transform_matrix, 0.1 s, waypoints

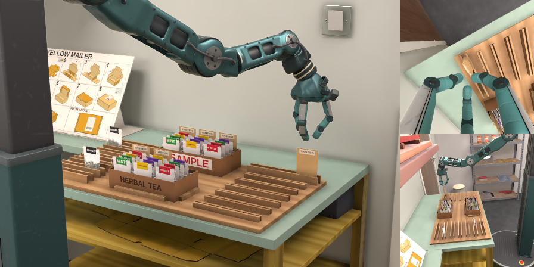R 680 -108 145, 0 0 -100, -72 70 0, 20, tips 0 -18 152, 16 9 152, -16 9 152. Base. Camera -686 -1123 614, 67 70 -27, 72 -69 -1
matrix: -0.697 -0.717 -0.001 0.680 -0.717 0.697 -0.002 -0.108 0.002 -0.001 -1.000 0.145; gripper: 0.020; thumb: 0.000 -0.018 0.152; index: 0.016 0.009 0.152; middle: -0.016 0.009 0.152
base: 0.000 0.000 0.000

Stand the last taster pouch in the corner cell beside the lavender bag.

matrix: -0.697 -0.717 -0.001 0.680 -0.717 0.697 -0.002 -0.108 0.002 -0.001 -1.000 0.141
